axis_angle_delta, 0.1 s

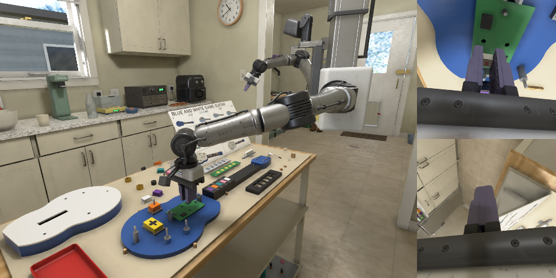R 481 -366 332, 52 0 -85, -85 0 -52, 0. L 537 659 77, 0 0 -100, 90 -43 0, 13. Base. Camera 299 1249 436, 26 -93 -27, -96 -27 -3

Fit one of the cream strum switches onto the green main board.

right position: 0.0 0.0 0.0
left position: -0.1 0.1 -0.8; gripper: 0.0
base: 0.0 0.0 0.0
